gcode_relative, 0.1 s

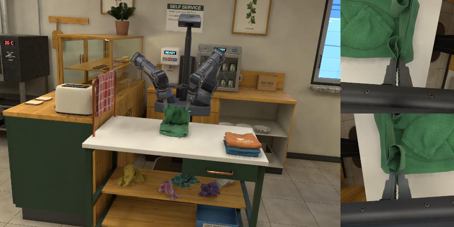R 483 -89 941, -23 20 -95, 97 4 -23, 4. L 475 57 939, -22 -22 -95, -97 -4 23, 3. Base. Camera 2509 166 1452, -96 -11 -27, -13 99 6

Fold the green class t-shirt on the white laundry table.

T1 G91 G1 X7.3 Y0.5 Z-6.7 A0.0 B0.8 C0.0 S3.3
T2 G91 G1 X7.4 Y0.3 Z-6.8 A-0.1 B0.8 C0.0 S0.6
